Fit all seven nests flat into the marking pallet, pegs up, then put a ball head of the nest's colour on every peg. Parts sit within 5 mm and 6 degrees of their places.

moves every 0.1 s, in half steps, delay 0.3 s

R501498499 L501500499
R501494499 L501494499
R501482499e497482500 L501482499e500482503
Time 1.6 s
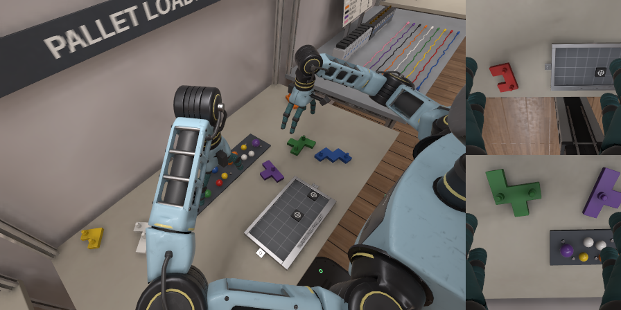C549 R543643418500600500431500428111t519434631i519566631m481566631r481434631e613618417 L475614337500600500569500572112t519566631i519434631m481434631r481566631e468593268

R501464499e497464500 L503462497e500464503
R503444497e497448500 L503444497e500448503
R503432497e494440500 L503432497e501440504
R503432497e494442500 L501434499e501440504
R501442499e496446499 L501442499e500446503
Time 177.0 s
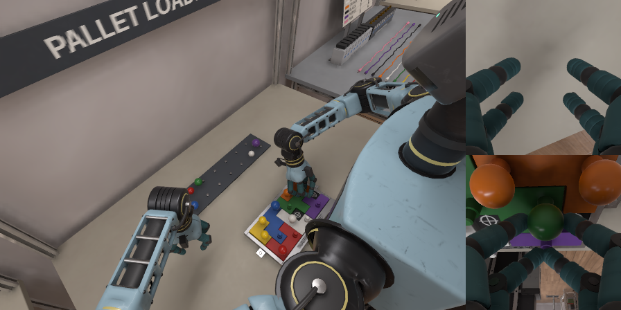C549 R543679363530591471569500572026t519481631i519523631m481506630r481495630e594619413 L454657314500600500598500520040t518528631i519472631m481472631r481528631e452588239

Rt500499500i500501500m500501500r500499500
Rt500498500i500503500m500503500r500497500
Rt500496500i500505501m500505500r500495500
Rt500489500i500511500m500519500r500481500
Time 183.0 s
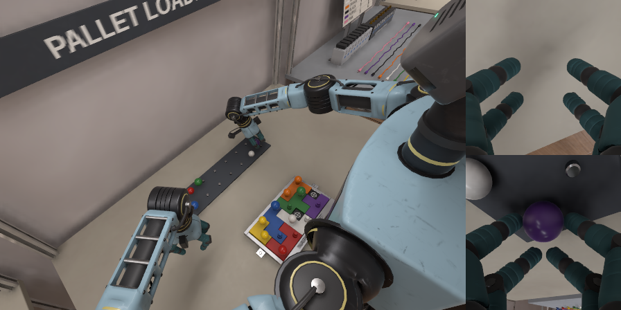C549 R508685435541591512472500596034t519475631i519526631m481511631r481492631e554607404 L454657314500600500598500520040t518528631i519472631m481472631r481528631e452588239

Rt500509497i500485496m500486494r500510494
Rt500509498i500485496m500486494r500511494
Rt500509498i500485496
hold
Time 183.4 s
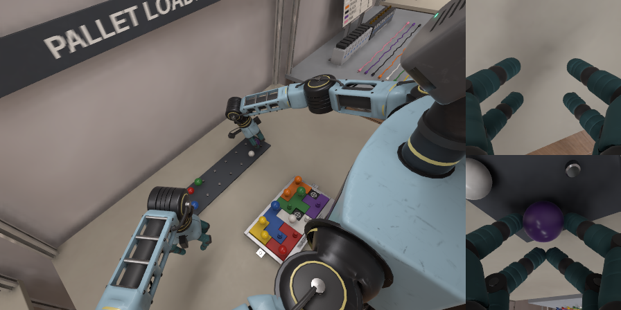C549 R508685435541591512472500596030t519477631i519524631m481508630r481496630e554607404 L454657314500600500598500520040t518528631i519472631m481472631r481528631e452588239

hold
R504476499
R506450497
R511422489
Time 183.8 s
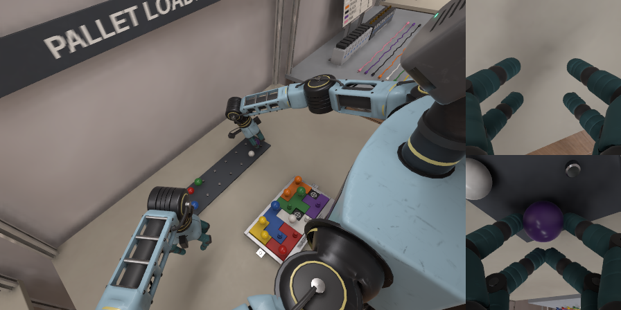C549 R508685435541591512472500596030t519477631i519523631m481507629r481496629e554607404 L454657314500600500598500520040t518528631i519472631m481472631r481528631e452588239

R521410470
R544424437
R566450401
R583474376
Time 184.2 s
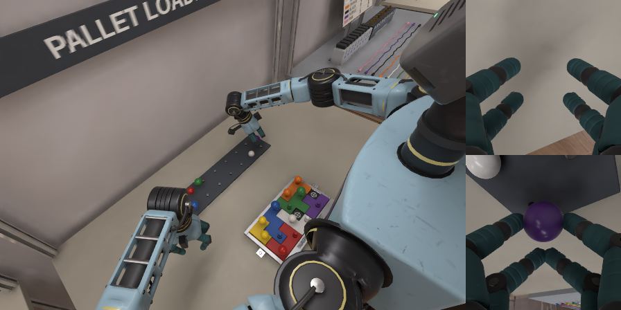C549 R509675433540591512472499596029t519477631i519523631m481507629r481496629e559603409 L454657314500600500598500520040t518528631i519472631m481472631r481528631e452588239

R591488365
R593494360
R593494360e544504513
R594496359e531500509
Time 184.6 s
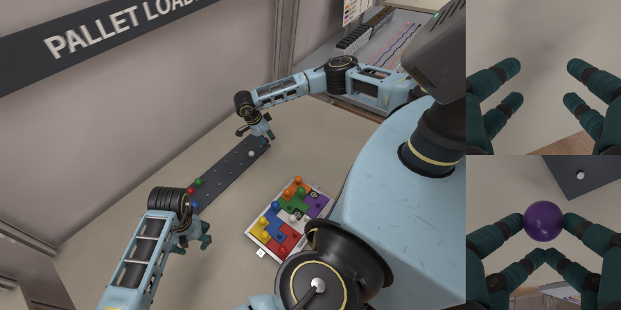C549 R520669415539591513472498596029t519477631i519523631m481507629r481496629e573600417 L454657314500600500598500520040t518528631i519472631m481472631r481528631e452588239

R593496358
R593496358e504500501
R593496358e492504497
R594496359e480512491
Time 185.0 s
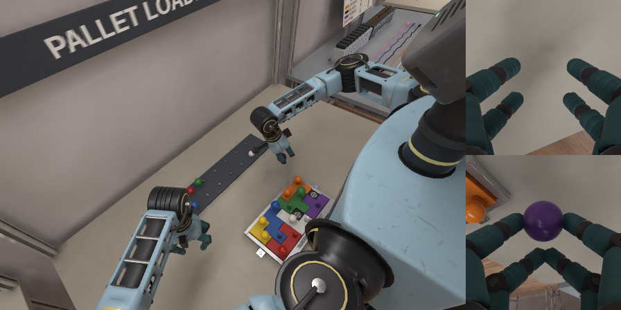C549 R534668392539591513472498596029t519477631i519523631m481507629r481496629e579601418 L454657314500600500598500520040t518528631i519472631m481472631r481528631e452588239

R593498360
R584504375
R571516396
R547530431
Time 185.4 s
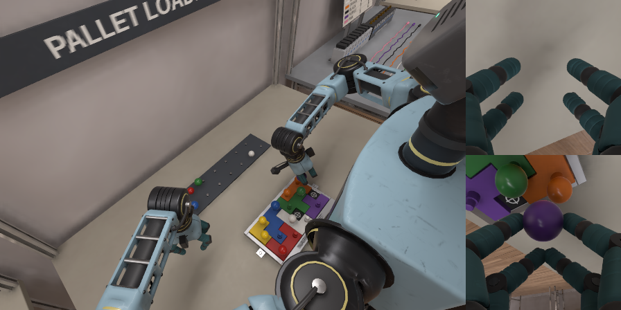C549 R548668369540591513472499596029t519477631i519523631m481507629r481496629e577603417 L454657314500600500598500520040t518528631i519472631m481472631r481528631e452588239

R527542462
R513534485
R506520494
hold
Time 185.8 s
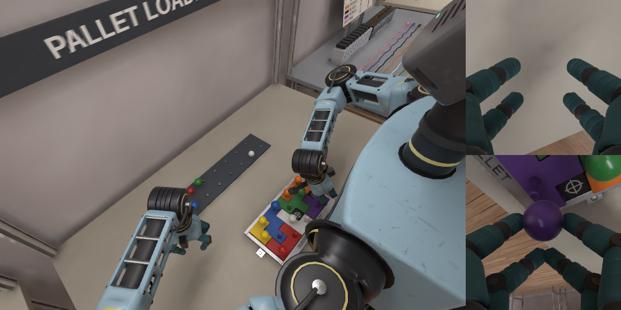C549 R557672356540591512472499596029t519477631i519523631m481507629r481496629e573609414 L454657314500600500598500520040t518528631i519472631m481472631r481528631e452588239

hold
hold
hold
R500500500
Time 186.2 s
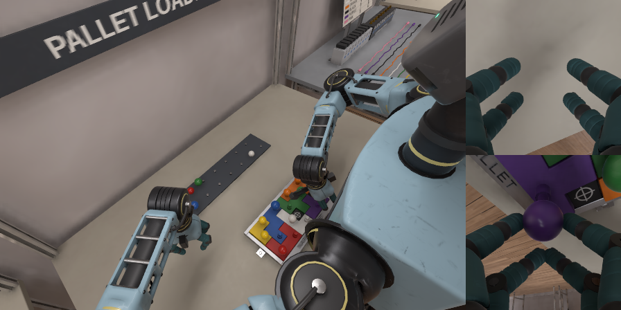C549 R557675355541591512472500596029t519477631i519523631m481507629r481496629e573610413 L454657314500600500598500520040t518528631i519472631m481472631r481528631e452588239

hold
R500502500
R501506499
R501510499
R503512500
R503512500
